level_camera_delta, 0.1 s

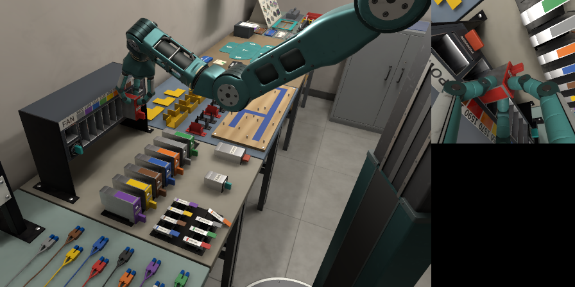R -211 477 885, -19 98 8, 13 10 -99, 21, tips 0 -19 152, 14 8 151, -18 11 152. Base. Camera 684, 4 58 82, 100 -7 0

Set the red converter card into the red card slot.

R500500500500500500485t500503499i497498499m504497498 B500500500
